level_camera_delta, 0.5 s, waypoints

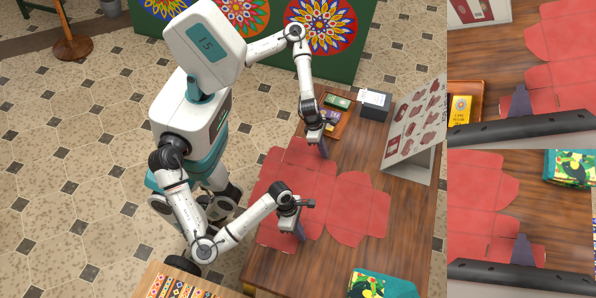R 252 1375 685, 37 92 -14, -35 0 -94, 0. L 390 1377 1059, 36 92 -14, -35 0 -94, 0. Base. Camera 2233, -2 78 62, 100 2 0

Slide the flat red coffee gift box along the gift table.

R469504522501498502500 L468501522501499501501 B500500500
